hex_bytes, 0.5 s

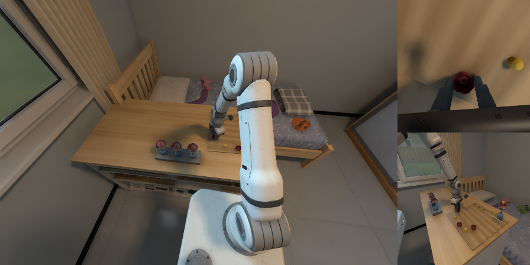R 107 723 526, 0 100 0, 44 0 -90, 34. Base. Camera 757, 0 79 61, 100 0 0

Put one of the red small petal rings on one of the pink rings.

4E07A34CE800800800FFF800800800
